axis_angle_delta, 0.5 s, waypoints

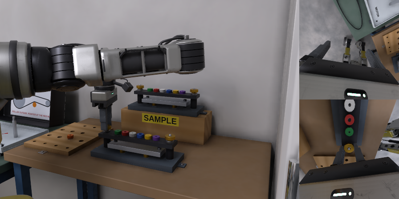R 245 -349 78, 0 0 -100, -85 52 0, 29. L 367 168 244, 0 0 -100, 0 -100 0, 110. Base. Camera -610 -180 347, 92 -35 -21, -35 -94 0

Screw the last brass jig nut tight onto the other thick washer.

right position: 0.0 0.0 0.1; rotation: 0.00 0.00 1.00 39.2; gripper: 4.4
left position: 0.0 0.0 0.0
base: 0.0 0.0 0.0
